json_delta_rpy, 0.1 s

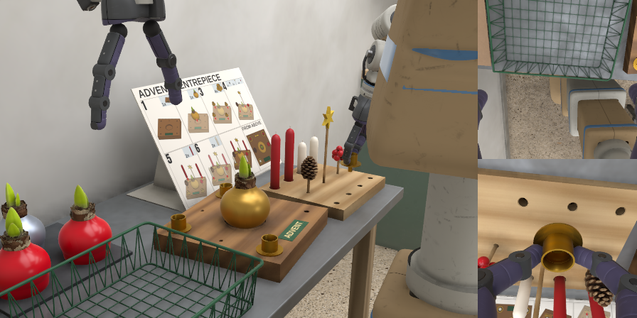R 267 -443 111, 26 -2 -96, 8 100 0, 23, tips 0 -19 145, 0 20 146. L 372 171 337, 0 0 -100, 0 -100 0, 126, tips 0 75 146, 0 -74 147. Base. Camera -11 650 464, 44 -84 -31, -89 -46 0

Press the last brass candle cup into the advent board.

{"right": {"position": {"x": 4.5, "y": 22.9, "z": 1.4}, "rotation": {"roll": -0.1, "pitch": -0.2, "yaw": 1.0}, "grip": 0.06}}
